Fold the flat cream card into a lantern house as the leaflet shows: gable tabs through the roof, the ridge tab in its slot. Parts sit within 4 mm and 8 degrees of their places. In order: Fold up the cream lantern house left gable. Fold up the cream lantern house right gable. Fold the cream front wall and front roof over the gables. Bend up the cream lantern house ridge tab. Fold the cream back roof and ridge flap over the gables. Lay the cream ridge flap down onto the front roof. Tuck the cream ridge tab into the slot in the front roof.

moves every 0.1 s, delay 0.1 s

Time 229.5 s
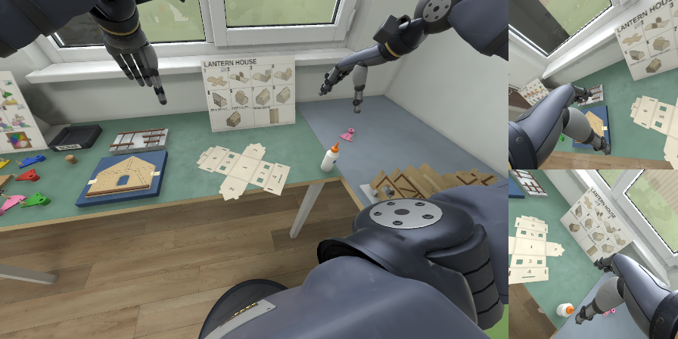C549 R563554366500600500448500586096t515488623i521606624m504606625r487607622l472604602e625519284 L446543356500600500552500414096t515512623i521394624m504394625r487393622l472396602e412517272

hold
R500498500 L500498500
R500494500e500494500 L500494500e500494500
R500489500e500488500 L500488500e500488500
R500483499e500483500 L500483499e499483500
R500478499e500480500 L500479499e500480500
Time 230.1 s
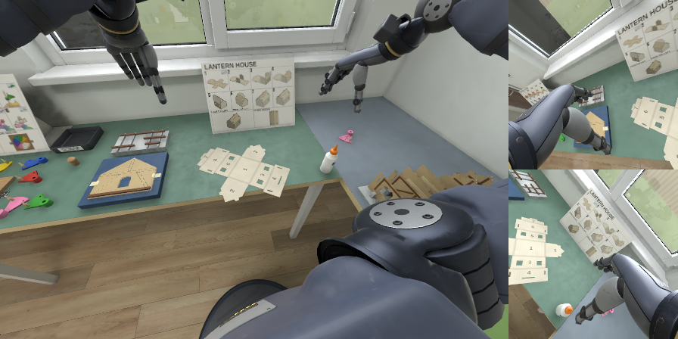C549 R563554366500600500448500586096t515488623i521606624m504606625r487607622l472604602e625520284 L446542356500600500552500414096t515512623i521394624m504394625r487393622l472396602e412518272

R500474500e499478500 L500474500e501477500
R500476500e499479501 L500475500e502477500
R500479500e500480500 L500479500e500479500
R500480500e500480500 L500481500e499480500
R499479500e500479500 L499480500e499480500
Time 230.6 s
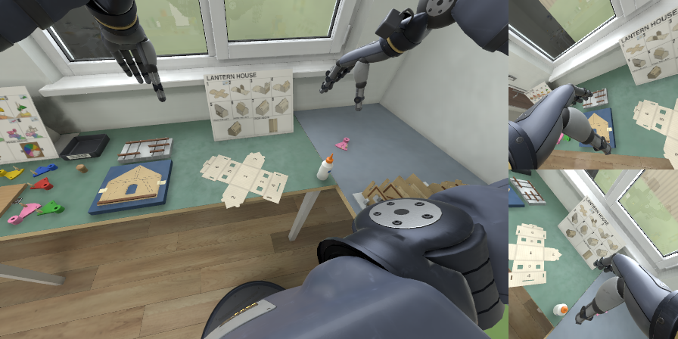C549 R563553366500600500448500586096t515488623i521606624m504606625r487607622l472604602e625520284 L446541356500600500552500414096t515512623i521394624m504394625r487393622l472396602e413517272

R499479499e500479500 L499479499e500479500
R500479499e500479500 L500479499e500479500
R500479500e500479500 L500479500e500479500
R500479500e500479500 L500479500e500479500
R500480500e500479500 L500480500e500480500
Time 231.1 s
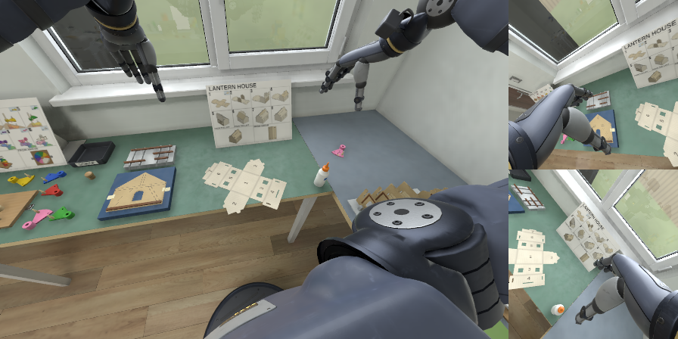C549 R563553366500600500448500586096t515488623i521606624m504606625r487607622l472604602e625520284 L446541356500600500552500414096t515512623i521394624m504394625r487393622l472396602e413517272

R500479500e500480500 L500479500e500480500
R500480500e500480500 L500480500e500480500
R500480500e500480500 L500479500e500479500
R500480499e500479500 L500480499e500479500
R500480499e500479500 L500480499e499480500
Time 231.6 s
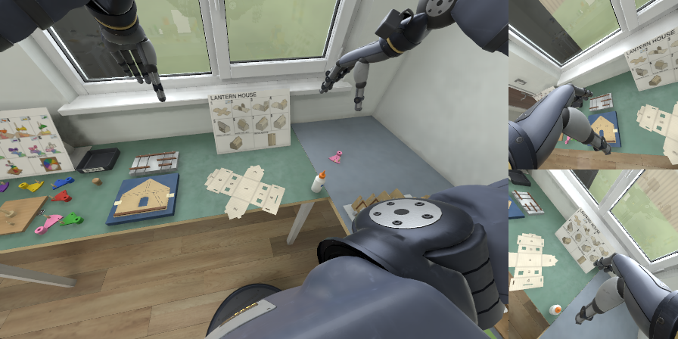C549 R563553366500600500448500586096t515488623i521606624m504606625r487607622l472604602e625520284 L446541356500600500552500414096t515512623i521394624m504394625r487393622l472396602e413517272

R500482500e500479499 L499482500e499481500
R499487500e500482499 L499487500e498484500
R499493500e500490500 L500493500e499491500
R500497500
hold
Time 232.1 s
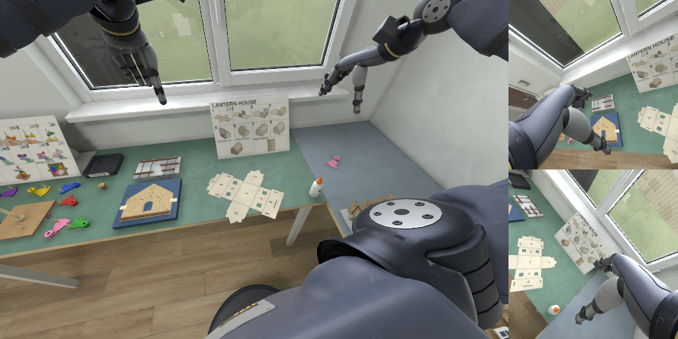C549 R563554366500600500448500586096t515488623i521606624m504606625r487607622l472604602e625519284 L446543356500600500552500414096t515512623i521394624m504394625r487393622l472396602e412517272

hold
hold
hold
B502500502
B511500509
B523500520
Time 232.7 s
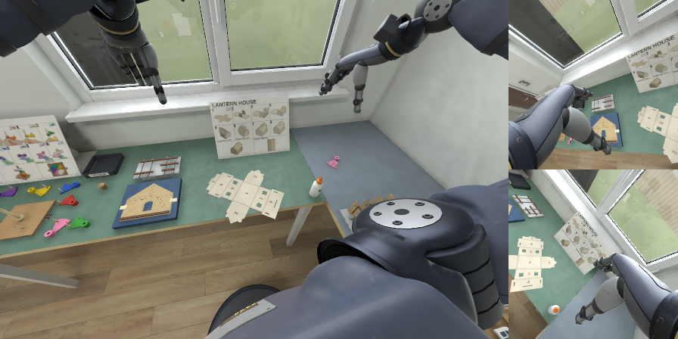C549 R563554366500600500448500586096t515488623i521606624m504606625r487607622l472604602e624519284 L446542356500600500552500414096t515512623i521394624m504394625r487393622l472396602e412517272

R496501504 B535501531
L493504505 B545502540
R494501504 B553502546
B558503550
B561503554
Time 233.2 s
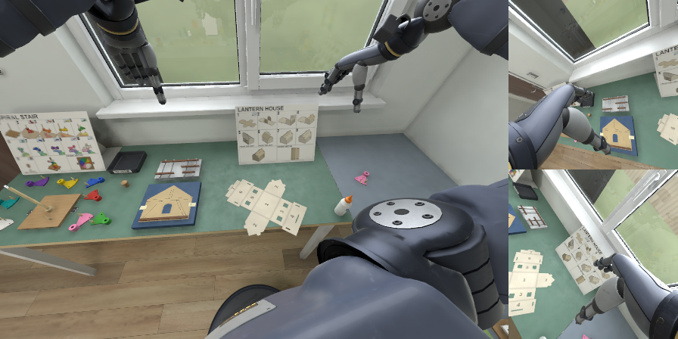C549 R562554366499600500448500586096t515488623i521606624m504606625r487607622l472604602e621519289 L446542356500600500552500415096t515512623i521394624m504394625r487393622l472396602e409517273

B562503553
B560503550
B554503547
B546502540
B537501530
